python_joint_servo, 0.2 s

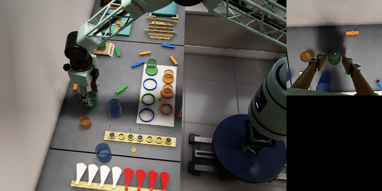R joints -7 57 75 0 48 17, 971 112 890, 0 0 -100, -17 -99 1, 73. Torso joints 159. Base. Camera 650 799 1979, 5 -55 -84, -99 -10 0
arm.servo_j([-0.120, 0.987, 1.312, -0.006, 0.844, 0.295])
arm.gripper.move(0.073)
torso.move(0.159)
base.move(0.000, 0.000, 0.000)

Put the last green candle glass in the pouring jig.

arm.servo_j([-0.120, 0.989, 1.315, -0.007, 0.837, 0.296])
arm.gripper.move(0.051)
